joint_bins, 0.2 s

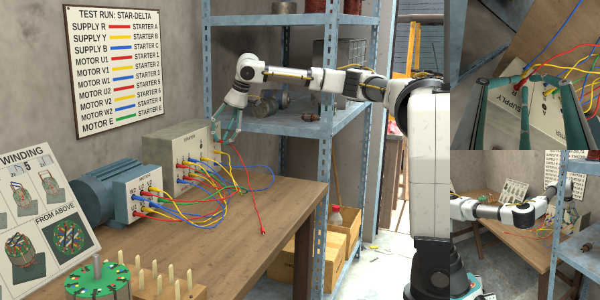R joints 94 64 -81 85 79 -78 -74, 719 -511 140, 36 -2 -93, -8 100 -5, 22, tips 0 -17 199, 14 9 199, -15 9 200. Torso joints 277. Base. Camera 74 900 533, 40 -88 -27, -91 -41 -1

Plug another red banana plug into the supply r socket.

128 128 128 127 129 128 125 30 128 129 128 127 127 128 129 127 128 128 128 128 128
